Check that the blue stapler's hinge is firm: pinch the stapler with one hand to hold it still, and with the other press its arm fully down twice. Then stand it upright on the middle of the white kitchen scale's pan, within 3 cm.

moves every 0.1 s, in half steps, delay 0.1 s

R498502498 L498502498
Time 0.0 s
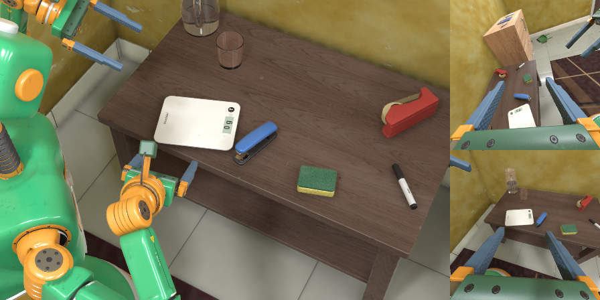C554 R464737426517553583596511473080e464736336 L444717477588541475462526411080e374740503

hold
Le508492503
Le522498506
hold
Le518494503
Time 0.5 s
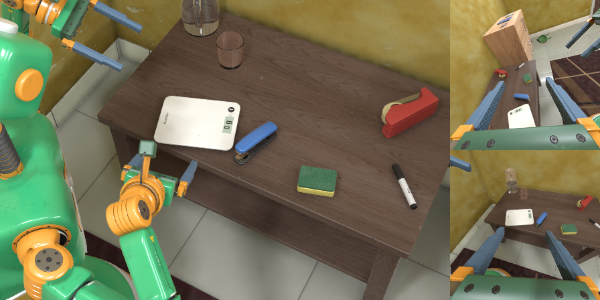C554 R464737426517553583596511473080e464736336 L444717476588540474462526411080e377741504

L498502500e524494504
Le524494504
hold
hold
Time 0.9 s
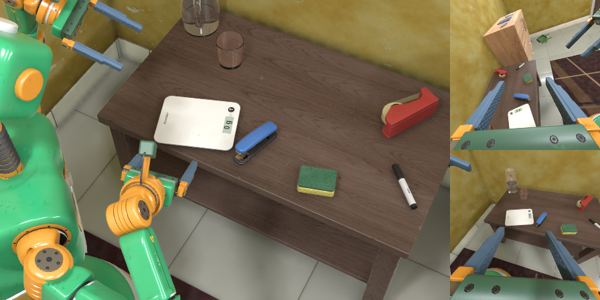C554 R464737426517553583596511473080e464736336 L444717477588541474462525411080e383742504

R507508511500502500500 L506512502500498502460
R516514523500506500500 L517524509500496506460
R531524543498512498500 L534540521499494514460
R541532562496518498500 L546552530497492518460
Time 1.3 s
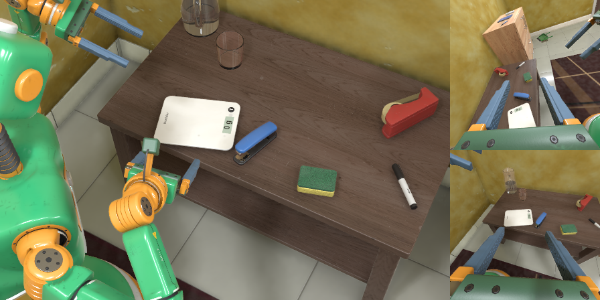C554 R465738429518553583595512471080e465737338 L446719478587543475463524410048e383743504

R542536576496522498500 L553562535496490522461
R542540580496522498500 L557566537496490522500
R536540575494522498500 L555564535496490522500e488460505
R532540571494524498500 L551562534494490520500e510466505
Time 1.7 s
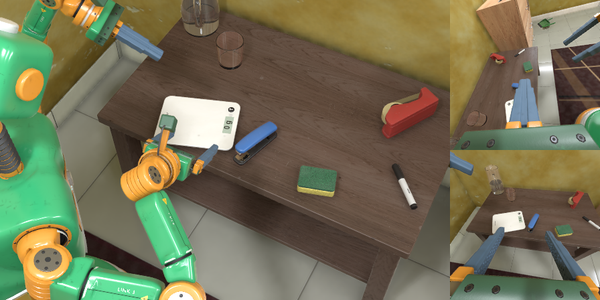C554 R476748447532557575589508456080e472739361 L460733486579557479465515407000e381738505

R530544571496524498500 L551560538494488520500e546498504
R532550575496526498500 L557564539496488522500e576518500
R534552575494528498500 L559564537498490522500
R532550571494528498500 L553560535498490520500
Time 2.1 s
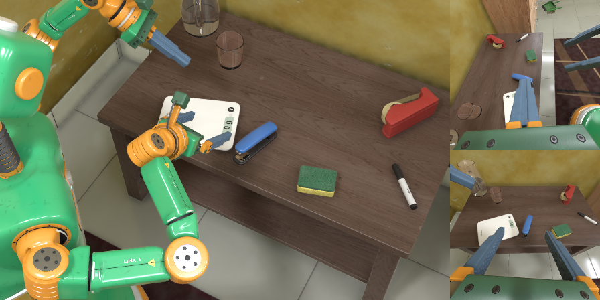C554 R483758463546560565580504439080e469740380 L472747494570569482470505405000e394740504

R523542556496522498500 L542548526499490516500
R515528535498514498500 L529532516499492510500
R509516517500508498500 L515516507500496504500
L504506502502498502500
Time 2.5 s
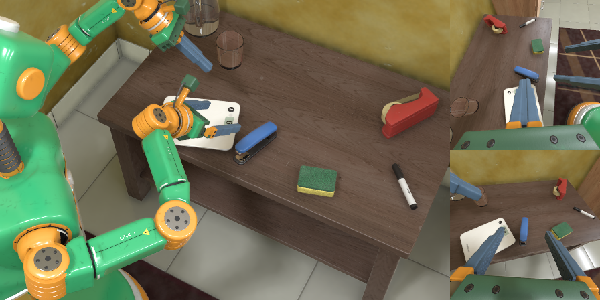C554 R487765473556562555570500429080e465741391 L480756499563576484475500403000e402741503

hold
hold
R500500498500500500500
hold
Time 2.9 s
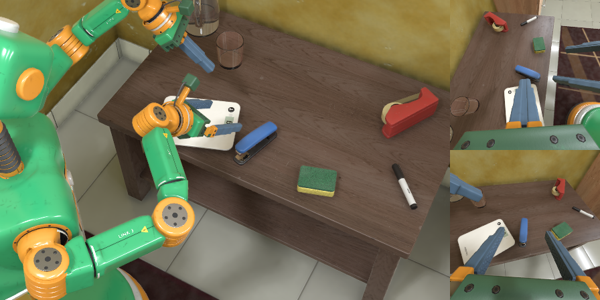C554 R488766474557561555570500428080e464741392 L481757500562577485475501403000e403741502

hold
L498502496
hold
hold
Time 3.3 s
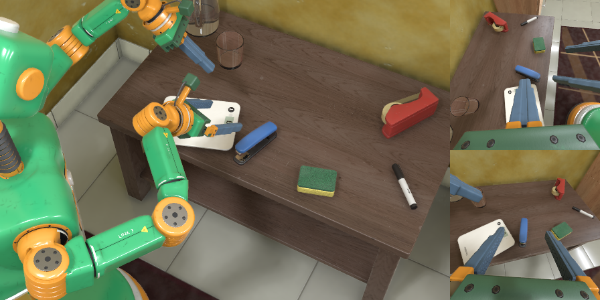C554 R488766474557561555569500428080e464741392 L481757500562577485476501403000e403741502

hold
R498506498 L498506498
R498518498e500514504 L498518498e502514500
R500532498e500530504 L498532498e504530500
R500546500e500540504 L498544500e504542498
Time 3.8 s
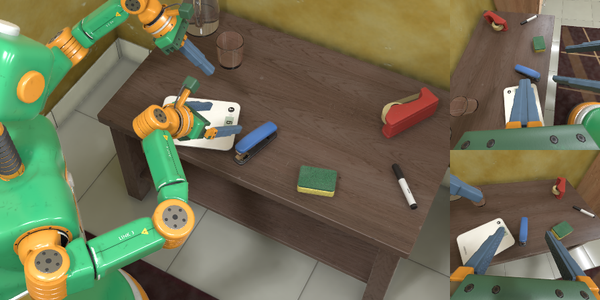C554 R488770474557562555569500428080e464745392 L481761500562577485476501403000e403745503

R498554500e498544502 L498554498e500546500
R498554498e500544500 L498556498e500546500
R500548498e500542500 L498548498e502542500
R500548498e500542502 L498546498e504542500
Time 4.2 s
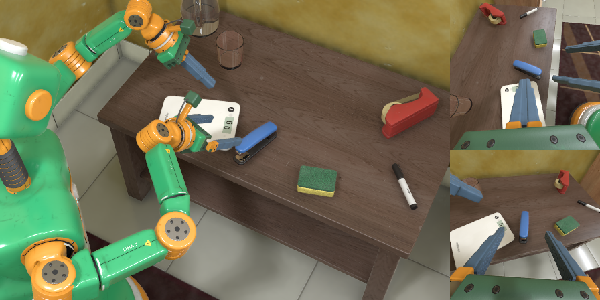C554 R488780474557561555570500428080e464753392 L481771500562577485476501403000e402753503

R498546498e500540502 L498546498e504542498
R498542498e500536502 L500542498e504538498
R498538498e500534502 L500538498e506536499
R500530498e500528504 L498530498e508532499
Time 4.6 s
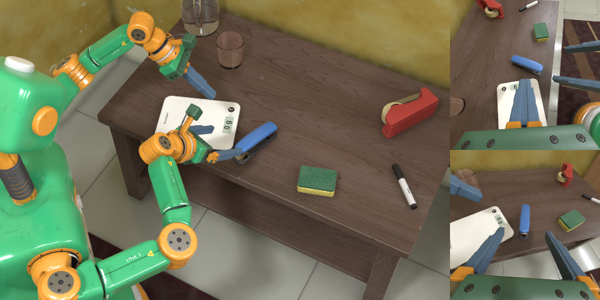C554 R488789474557561555570500428080e464763392 L481780500562577485476501403000e402763503

R500514498e500514504 L498516498e508518499
R498504498
hold
hold
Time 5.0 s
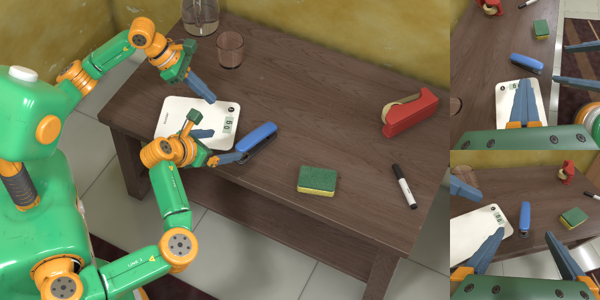C554 R488792474557561555569500428080e464767392 L481783500562577485476501403000e403768502

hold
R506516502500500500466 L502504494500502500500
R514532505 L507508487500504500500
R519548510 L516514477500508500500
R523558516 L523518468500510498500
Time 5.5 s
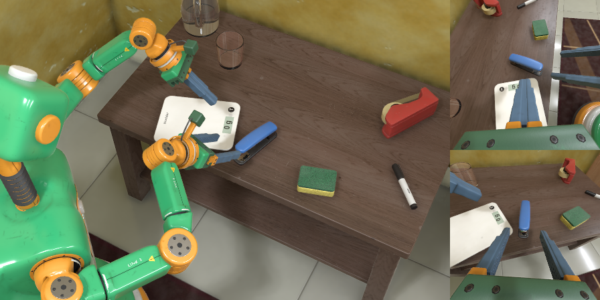C554 R489795475557562555570500428048e464769392 L482784498562577484474500403000e404768502

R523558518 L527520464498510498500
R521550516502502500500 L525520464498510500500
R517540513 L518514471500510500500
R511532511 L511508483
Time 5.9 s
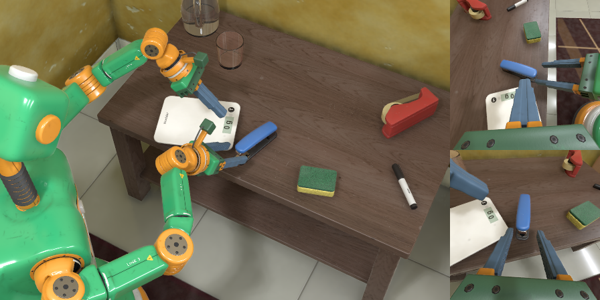C554 R495808479557561554569500428046e460774395 L488788491560577478466500406000e409770499

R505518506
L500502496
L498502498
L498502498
